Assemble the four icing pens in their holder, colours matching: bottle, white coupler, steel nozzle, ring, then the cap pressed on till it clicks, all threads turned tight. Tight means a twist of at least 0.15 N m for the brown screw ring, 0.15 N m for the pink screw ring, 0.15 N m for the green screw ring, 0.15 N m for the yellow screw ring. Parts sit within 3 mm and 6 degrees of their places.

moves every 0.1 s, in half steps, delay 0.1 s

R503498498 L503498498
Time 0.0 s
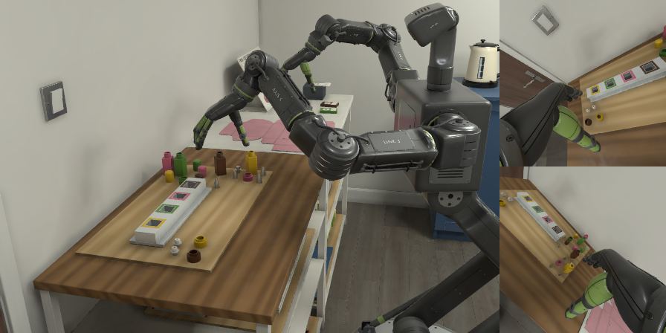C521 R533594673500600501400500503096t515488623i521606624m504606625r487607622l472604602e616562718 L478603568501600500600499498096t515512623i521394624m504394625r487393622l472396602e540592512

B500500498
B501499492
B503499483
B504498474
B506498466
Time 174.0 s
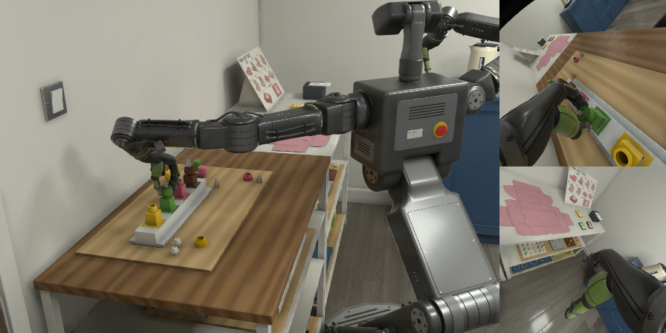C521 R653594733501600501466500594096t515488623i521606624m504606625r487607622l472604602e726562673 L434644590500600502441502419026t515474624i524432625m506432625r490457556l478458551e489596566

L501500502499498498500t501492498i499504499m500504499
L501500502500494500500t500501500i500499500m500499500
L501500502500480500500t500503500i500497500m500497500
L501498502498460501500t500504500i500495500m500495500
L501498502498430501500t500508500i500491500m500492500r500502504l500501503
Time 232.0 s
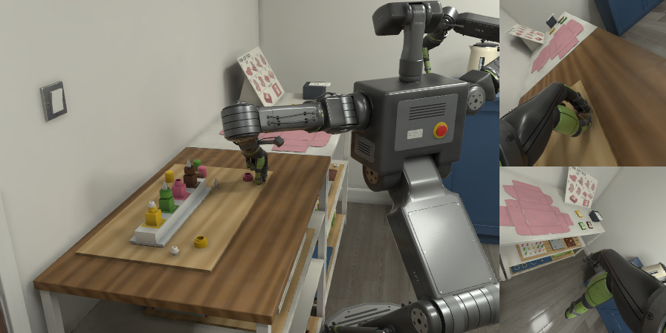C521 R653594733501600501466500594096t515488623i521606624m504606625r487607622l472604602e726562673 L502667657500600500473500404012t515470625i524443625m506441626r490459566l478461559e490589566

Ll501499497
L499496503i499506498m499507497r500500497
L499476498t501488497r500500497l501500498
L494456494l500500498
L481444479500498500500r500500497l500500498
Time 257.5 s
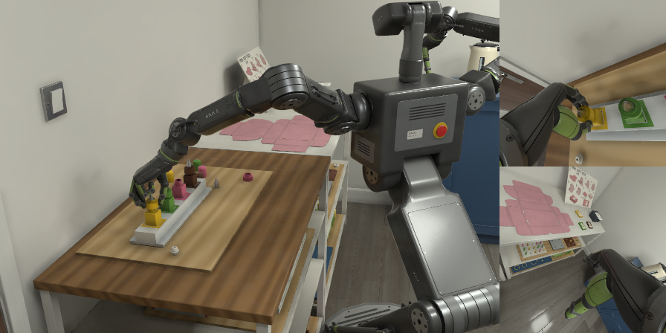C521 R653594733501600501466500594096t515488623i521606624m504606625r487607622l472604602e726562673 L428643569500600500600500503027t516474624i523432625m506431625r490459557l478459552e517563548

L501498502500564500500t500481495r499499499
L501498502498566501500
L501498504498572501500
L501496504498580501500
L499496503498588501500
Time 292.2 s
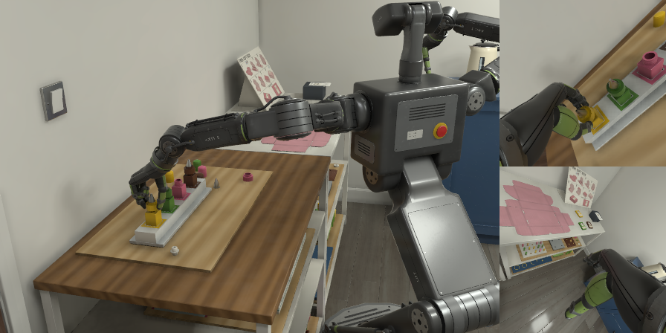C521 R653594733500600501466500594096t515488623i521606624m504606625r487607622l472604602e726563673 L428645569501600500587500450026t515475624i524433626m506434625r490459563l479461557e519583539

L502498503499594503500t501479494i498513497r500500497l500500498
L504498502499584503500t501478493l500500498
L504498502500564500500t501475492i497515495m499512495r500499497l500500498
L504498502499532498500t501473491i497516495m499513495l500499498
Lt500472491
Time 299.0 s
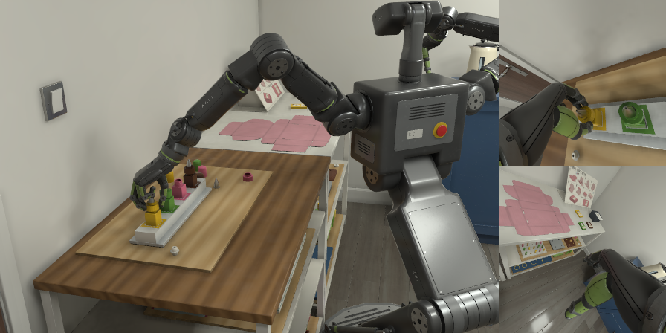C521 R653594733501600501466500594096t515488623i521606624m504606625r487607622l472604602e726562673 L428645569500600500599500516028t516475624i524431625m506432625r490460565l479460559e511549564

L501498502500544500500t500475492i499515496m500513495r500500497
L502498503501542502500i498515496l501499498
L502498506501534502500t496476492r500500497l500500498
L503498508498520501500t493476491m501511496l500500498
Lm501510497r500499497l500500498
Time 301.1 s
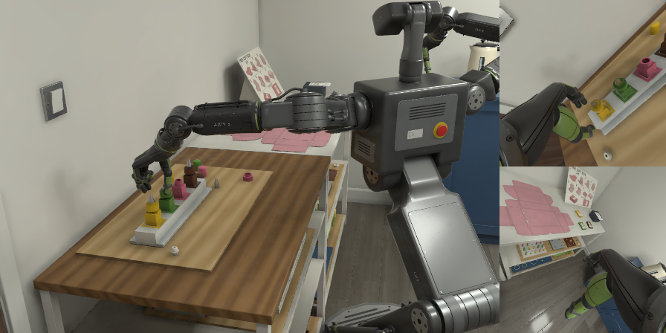C521 R653594733501600501466500594096t515488623i521606624m504606625r487607622l472604602e726562673 L435631559500600500587500450045t516483624i523423625m506423625r491460564l479461559e528579536

L540566444500584500500
L533576456497578499500
L521570474497558499500
L509556489497538499500
L503536498497522499500e473510513
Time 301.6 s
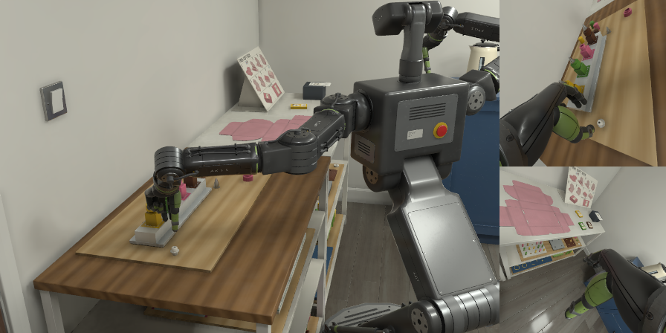C521 R653594733501600501466500594096t515488623i521606624m504606625r487607622l472604602e726562673 L445648545500600501535501406045t516483624i523424625m506423625r490460566l479461560e522599536

L503518501497510499500
L503506501500504500500
L501502502500502500500
hold
hold
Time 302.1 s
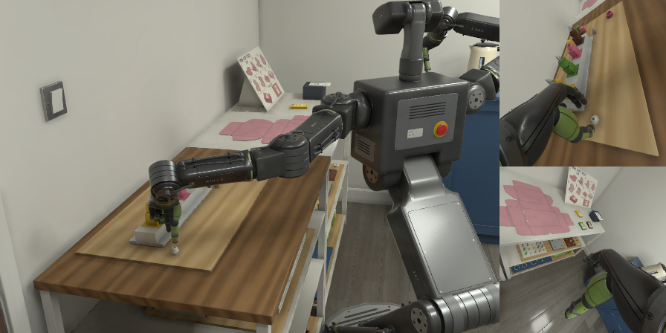C521 R653594733501600501466500594096t515488623i521606624m504606625r487607622l472604602e726562673 L445654545500600501524501403045t516483624i523424625m506423625r490460566l479461560e518601538

hold
L500514500t499495500i500505500m500509500
L499530496
L501532497m500504500
L500528500t500496500i500504500m500503500
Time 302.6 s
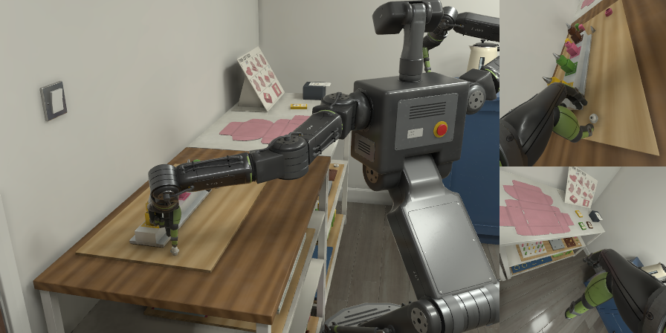C521 R653594733501600501466500594096t515488623i521606624m504606625r487607622l472604602e726562673 L445658544500600500524500403036t515480624i523427625m506430625r490460566l479461560e518603539

L501526502i500504500
L501522502t500497500
L501512502i500501500
Lt501490498i500504499m500505499r500500498l500500498
Lt500496500i500502500m500502500r501500500l501500500
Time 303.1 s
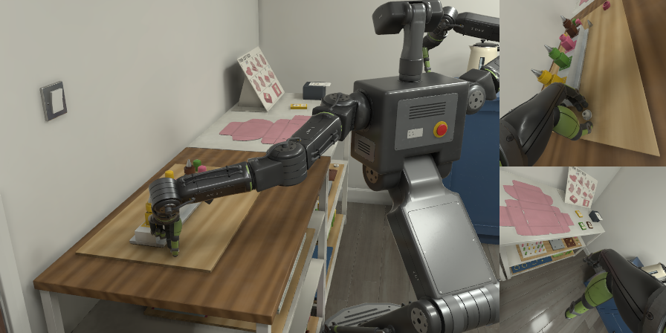C521 R653594733501600501466500594096t515488623i521606624m504606625r487607622l472604602e726562673 L445665544500600501524500403028t515476624i523432625m506433625r490460566l479461560e517607539

Lt501488497i500506499m500506498r500499498l500500498
Lt499500501i500503501m500503501r500500501l500500501
L502498503t500499501i500503501m500503501l500500501
Li500503501m500502502
Lt500498501i500505500m500505500
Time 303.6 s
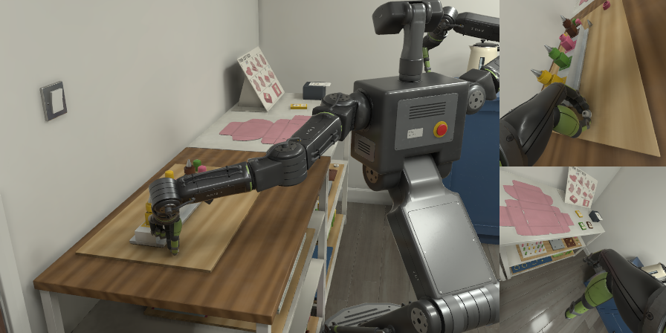C521 R653594733501600501466500594096t515488623i521606624m504606625r487607622l472604602e726562673 L445665544500600500524500403015t515468624i523437626m506438625r490460565l478461559e517607539

Lt500501501i500506500m500503500
Lt500497499i500502499m500501499
Lt501492497i500502498m500501498r500499498l500500498
Lt501491497m500502498r500500497
L501496502t501492498i499504499m500504499l501500497
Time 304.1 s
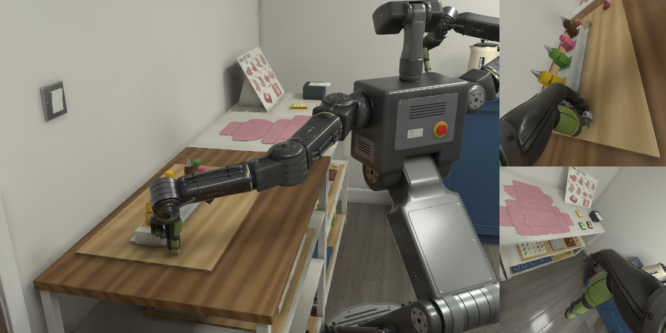C521 R653594733501600501466500594096t515488623i521606624m504606625r487607622l472604602e726562673 L445664544500600500524500403011t515467624i524441625m506441625r490460565l479461559e517607539

L501476504i499505499m500505499r500500497
L500454507t500493498i499506499m500506498r500500497l501499498
L501438519t500491497i499506498l500500498
L500432536t501490497m500506497r500500497l500500498
L498434554l500500498e512462492
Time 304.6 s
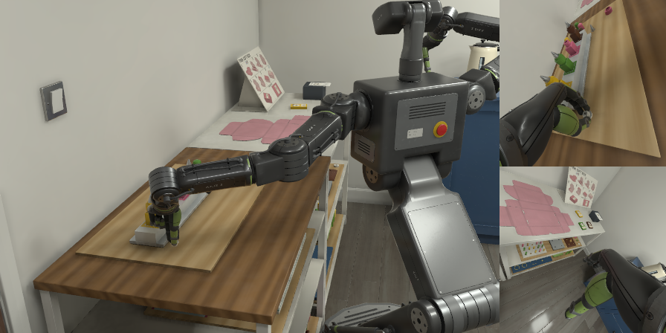C521 R653594733501600501466500594096t515488623i521606624m504606625r487607622l472604602e726562673 L445656545500600500524500403009t515466624i524442625m506441625r490460561l479460555e518603538

L496440570
L495446583r500499498l500499498
L495450593
L495456600
L494460605r500499499l500499499
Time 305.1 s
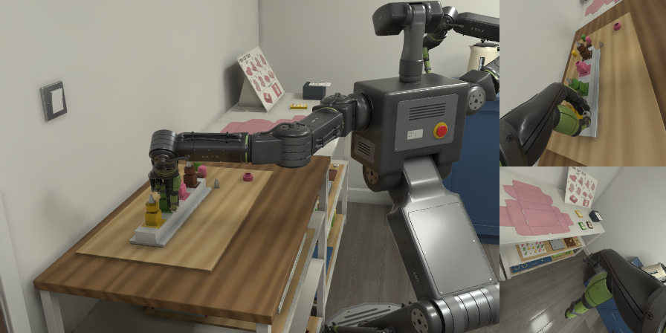C521 R653594733501600501466500594096t515488623i521606624m504606625r487607622l472604602e726562673 L444641564500600500524500403008t515466624i524442625m506441625r490459558l478460553e519595537

L494460610e478476515
L494460610e476472518
L495464607r499499499l500499499
L494472605
L494486598
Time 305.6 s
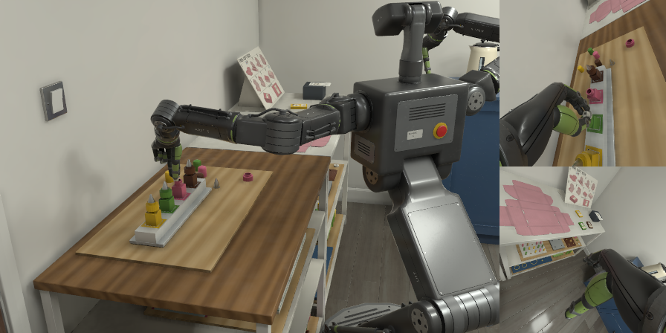C521 R653594733501600501466500594096t515488623i521606624m504606625r487607622l472604602e726563673 L442631593500600500524500403008t515466624i524442625m506441625r490458557l478458551e513588542

L495504585
L499520559
L498532530
L501530512
L501520504
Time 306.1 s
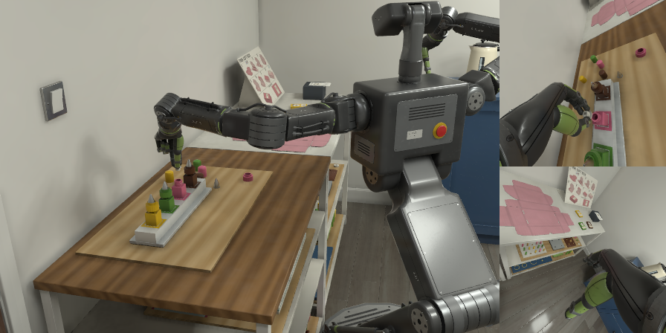C521 R653594733501600501466500594096t515488623i521606624m504606625r487607622l472604602e726563673 L440634611500600500524500403008t515466624i524442625m506442625r490458556l478458551e506588548

L501512502
L501508502
L501506502
L501504502
L501502502
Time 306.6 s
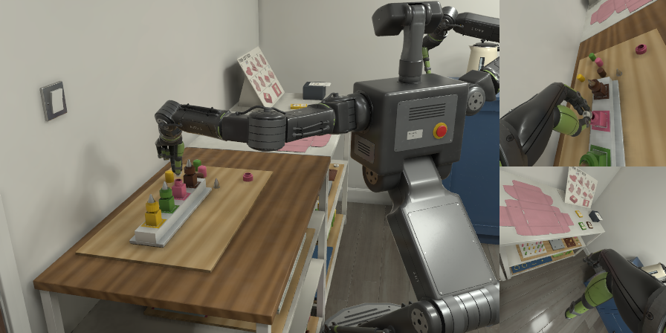C521 R653594733501600501466500594096t515488623i521606624m504606625r487607622l472604602e726563673 L440638612500600500524500403008t515466624i524442625m506442625r490458556l478458551e505589548

hold
L501500502
hold
hold
Lt503490498m500507497r500499500
hold
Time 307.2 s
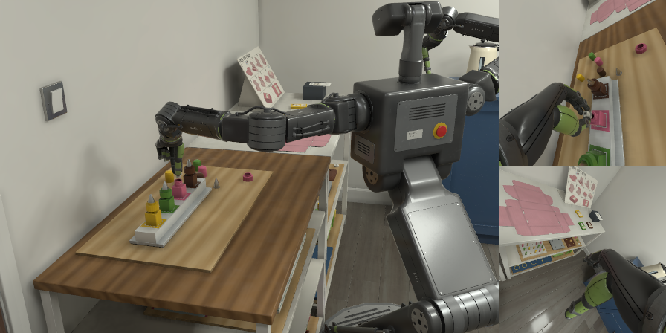C521 R653594733501600501466500594096t515488623i521606624m504606625r487607622l472604602e726563673 L440638612500600500524500403008t515466624i524442625m506442625r490458556l478458551e506589547

L498504504503500498500
L495510503508500494500
L497512502
L499510503501500497500
L501508504t500490497i499505499
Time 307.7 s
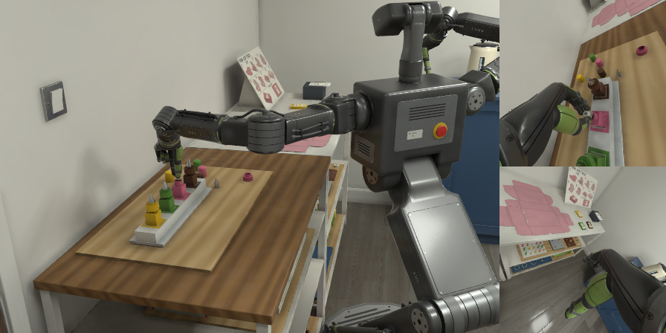C521 R653594733501600501466500594096t515488623i521606624m504606625r487607622l472604602e726563673 L440640612503600504524503403008t517466624i524442625m506442625r490457556l478458551e505591548

L502508503
L501508502
L501506502
L499504503
hold
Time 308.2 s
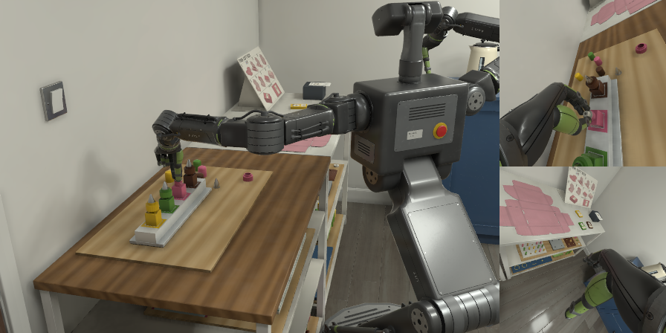C521 R653594733501600501466500594096t515488623i521606624m504606625r487607622l472604602e726563673 L440643612503600504524503403008t516466624i524442625m506442626r490457556l478458551e505591548

L501500502
hold
hold
Lt500495498i499502499m500503498
L501498502t501500500i500501500m500501500
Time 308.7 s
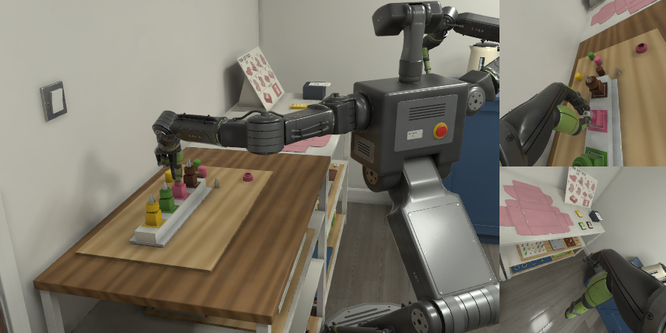C521 R653594733501600501466500594096t515488623i521606624m504606625r487607622l472604602e726563673 L440643612503600504524503403008t516466624i524442625m506442625r490457556l478458551e504591548

Lt500502500i500498500m500498500
L502492503t500504500i500496500m500496500
L503474505t500510500i500489500m500489500r500501502l500501501
L504456509t499508500i500490500m500490500r500500504l501502504
L519450528t499505500i500494500m500494500r500501504l500501503
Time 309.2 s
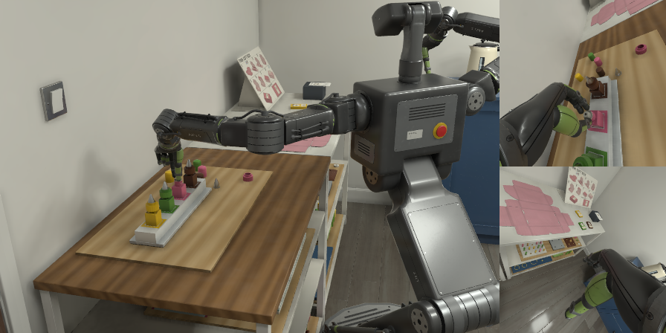C521 R653594733501600501466500594096t515488623i521606624m504606625r487607622l472604602e726563673 L440641612503600504524503403018t516471624i524437625m507437626r490457556l478458551e505591548

L535454551r500503504l501502505
L549468573498500501500r500503504l500500503
L558488586r500502504l500500503
L564504595498500501500r500500502l500500502
L564516599499500503500t500499500r500500502
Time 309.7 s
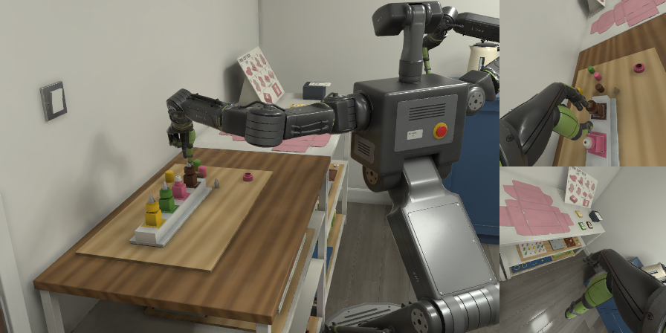C521 R653594733501600501466500594096t515488623i521606624m504606625r487607622l472604602e726563673 L450632626503600503524502403030t515476624i524431625m507431626r490461563l478460557e504586549

L561534591498500504500
L555548581r500499502l501500501
L541564561
L527574540500500500500
L513566520l500501501
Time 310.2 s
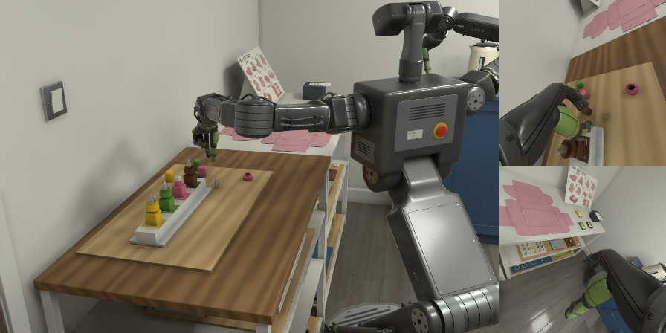C521 R653594733501600501466500594096t515488623i521606624m504606625r487607622l472604602e726563673 L464643649500600501524501403029t515475624i524431625m507431626r490460566l479460559e498584557

L504550507
L501532502
L500516500498500501500
L500504500
L500502500
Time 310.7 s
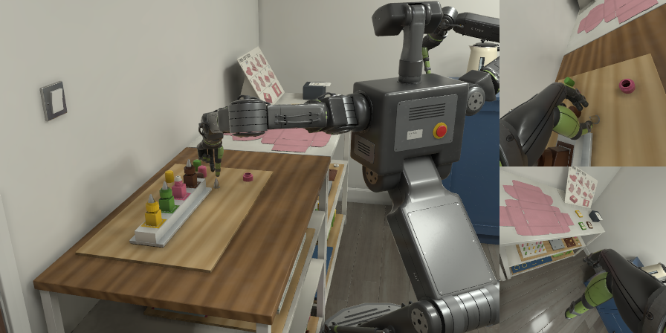C521 R653594733501600501466500594096t515488623i521606624m504606625r487607622l472604602e726563673 L466655651500600500524500403029t515475624i524431625m507431626r490460566l478461560e495584560

hold
hold
hold
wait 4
L500520500
L498542501
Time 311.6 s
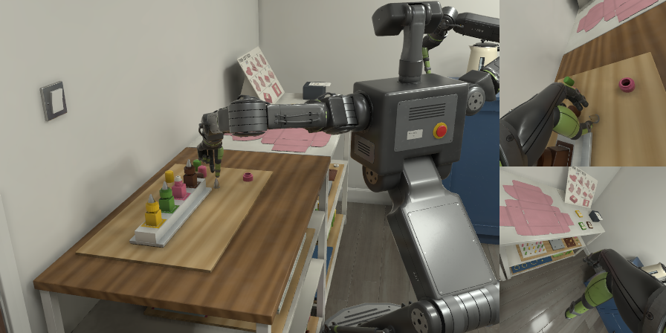C521 R653594733501600501466500594096t515488623i521606624m504606625r487607622l472604602e726563673 L466656651500600500524500403029t515475624i524431625m507431626r490460566l478461560e495584560

L498550501
L501544502
L501530502
L500518500
L501508502
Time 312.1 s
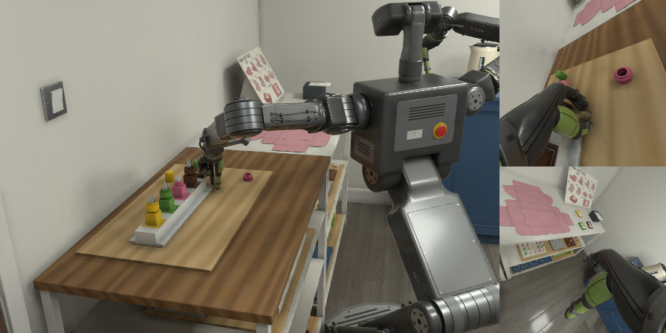C521 R653594733501600501466500594096t515488623i521606624m504606625r487607622l472604602e726563673 L466667651500600500524500403029t515475624i524431625m507431626r490460566l478461560e492586563

hold
hold
hold
L500504500t500495500i500505500m500505500
L502500499
Li500505500m500505500
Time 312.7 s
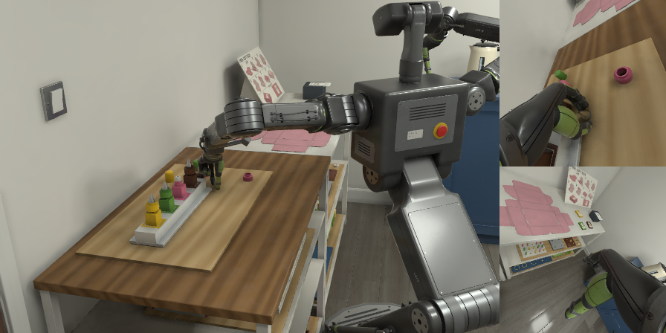C521 R653594733500600501466500594096t515488623i521606624m504606625r487607622l472604602e726563673 L466667651500600500524500403025t515474624i524434625m507433626r490460566l478461560e492586564

Lt500495500i500505500m500506500
Lt500495500i500505500m500505500
Lt500495500i500506500m500506500
Lt500494500i500506500m500506500
Lt500498500i500506500m500503500
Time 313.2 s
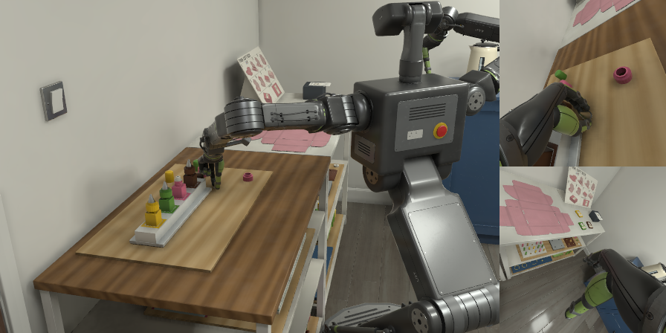C521 R653594733500600501466500594096t515488623i521606624m504606625r487607622l472604602e726563673 L466666650500600500524500403014t515470625i524441626m507441626r490460566l478461560e492586563

Lt500496499i499503500
L499498503t501491498i499502499m499504498r500500499l501500499
L501478502t501486496i499503498m499506497r500500497l501500497
L500454500i499504498
L499436498t501490497r500500497l501500497
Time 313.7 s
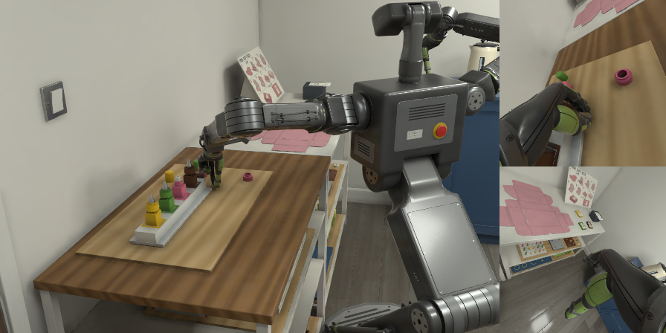C521 R653594733501600501466500594096t515488623i521606624m504606625r487607622l472604602e726563673 L466663651500600500524500403010t515468625i524443626m506442626r490460564l479461558e492585563

L498430497r500500497l501500497
L493424490
L487422480r500500497l500500498
L478426467r500500497l500500498
L469430454
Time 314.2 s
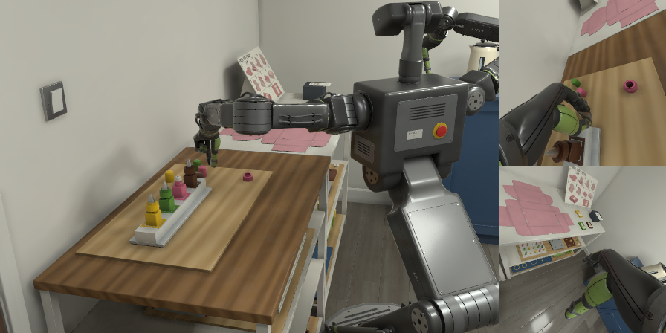C521 R653594733501600501466500594096t515488623i521606624m504606625r487607622l472604602e726563673 L463644647500600500524500403010t515468625i524443626m506441626r490460560l479461554e497582557

L459438439e524506472
L451448424t500491498r500499498l500499499e526508470
L444462413e524510474
L440478410
L442490414
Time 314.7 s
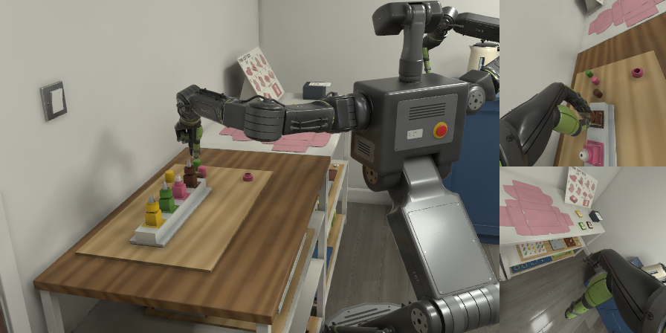C521 R653594733501600501466500594096t515488623i521606624m504606625r487607622l472604602e726563673 L451630627500600501524501403010t514468625i524444626m506441626r490459557l479460552e504583550

L447502422r499498499l500499499
L464518447
L480530470
L492528488
L497520499
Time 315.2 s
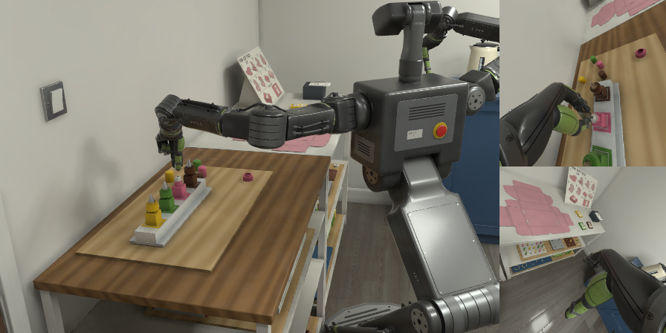C521 R653594733501600501466500594096t515488623i521606624m504606625r487607622l472604602e726563673 L441634612500600501524500403010t514468625i524444625m506441626r490458557l478459551e506587547

L501512504
L502508503
L501506502
L501504502
hold
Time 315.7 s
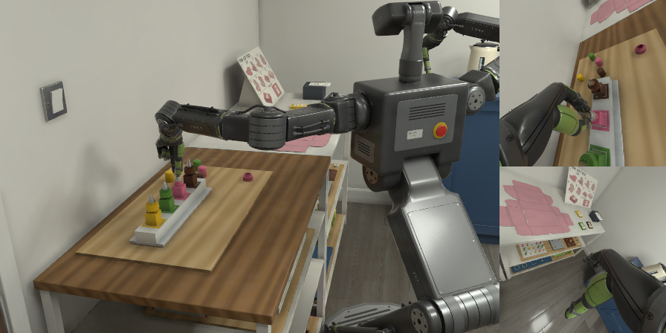C521 R653594733501600501466500594096t515488623i521606624m504606625r487607622l472604602e726563673 L441638611500600500524500403010t514468625i524444625m506441626r490458557l478459551e506588547

L501502504t501490497m500508496r500499499l500499499
L499500503
hold
L501498502
hold
Lt501488497i499505498
L502500503503500505500t502484496i498507498m499510495
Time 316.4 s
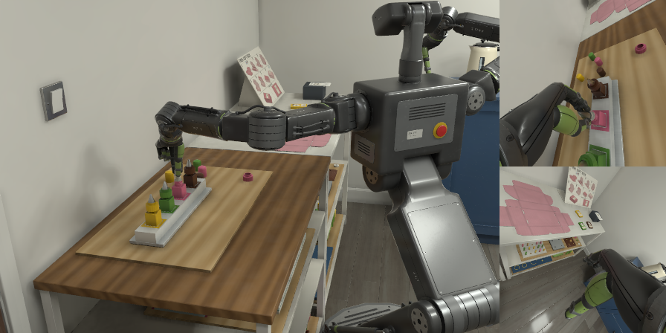C521 R653594733501600501466500594096t515488623i521606624m504606625r487607622l472604602e726563673 L441638612500600500524500403010t514468625i524444625m506442626r490457556l478458551e506588547

L501502504507500507500t502484495
L501502504508500509500t502484495m500511495
L502502506508500509500i499507497m500510495
L502504503
L501506502
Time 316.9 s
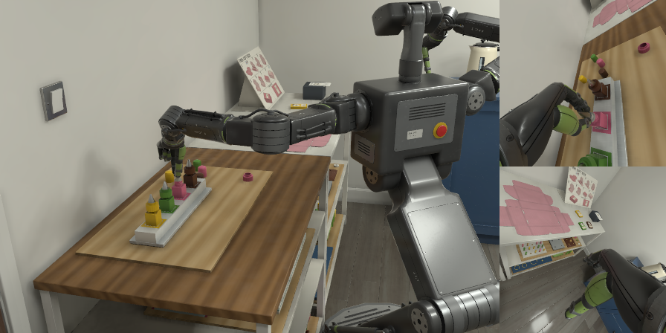C521 R653594733501600501466500594096t515488623i521606624m504606625r487607622l472604602e726563673 L440639612494600506524507403009t515468625i524444626m506442626r490457556l478458551e508590545

L501506502t501483494i498507497
L499506503
L501510504
L501516502500500500500t502481494i498508497
L501522502t502478493m500510496
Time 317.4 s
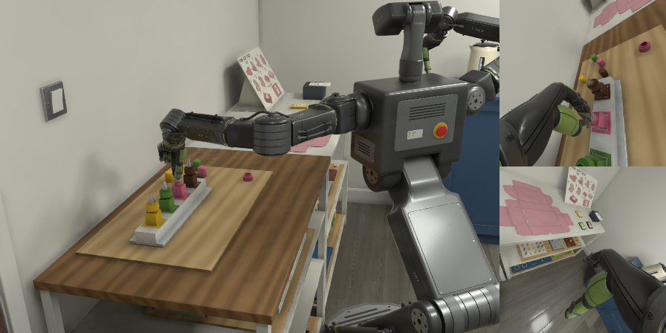C521 R653594733500600501466500594096t515488623i521606624m504606625r487607622l472604602e726563673 L441641613493600507524508403009t514468625i524445625m506443625r490457556l478458551e508591545

L501528502
L500530500
L498528501m499510496
hold
hold
